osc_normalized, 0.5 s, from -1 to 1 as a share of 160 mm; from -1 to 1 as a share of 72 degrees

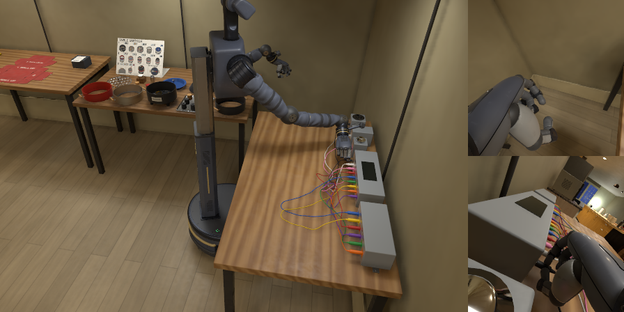R 594 -383 882, 4 -40 -91, -32 -87 37, 0, tips 18 35 106, 19 55 108, 7 45 63, -10 43 55, -22 42 50. L 441 351 1024, 14 -31 -94, -91 -42 0, 12, tips 17 -27 107, 17 -66 108, 6 -44 74, -10 -40 66, -21 -39 60. Base. Camera -182 -1757 2032, 11 79 -60, 99 -14 -1

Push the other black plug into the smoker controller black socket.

[0.019, 0.002, 0.003, 0.000, 0.000, 0.000, 1.00, 0.007, 0.096, -0.076, 0.021, -0.076, -0.076, 0.000, 0.000, 0.000, 0.001, -0.001, 0.007, 0.004, 0.000, 0.007, 0.000, 0.000, 0.000, 0.000, 0.000, 0.000, 0.74, 0.000, 0.000, 0.000, 0.000, 0.000, 0.000, 0.000, 0.000, 0.000, 0.000, 0.000, 0.000, 0.000, 0.000, 0.000, 0.000, 0.000, 0.000]
